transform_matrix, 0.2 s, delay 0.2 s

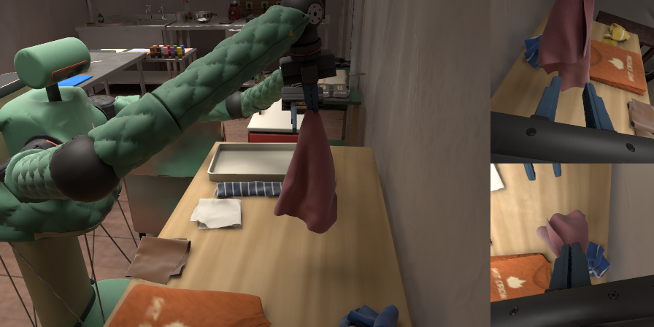R 857 -305 442, 14 9 -99, 99 7 15, 2. L 841 -193 352, -1 -86 -51, -100 0 0, 30. Base. Camera 800 -1164 746, -10 88 -46, 99 9 -4
right matrix: -0.085 0.986 0.144 0.857 0.993 0.072 0.089 -0.305 0.077 0.151 -0.986 0.442; gripper: 0.002
left matrix: 0.000 -1.000 -0.006 0.841 -0.505 0.005 -0.863 -0.193 0.863 0.003 -0.505 0.352; gripper: 0.030
base: 0.000 0.000 0.000

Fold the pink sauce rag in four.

right matrix: -0.086 0.986 0.145 0.857 0.993 0.074 0.089 -0.305 0.077 0.151 -0.985 0.442; gripper: 0.000
left matrix: -0.001 -1.000 -0.005 0.823 -0.443 0.005 -0.897 -0.239 0.897 0.001 -0.443 0.356; gripper: 0.025
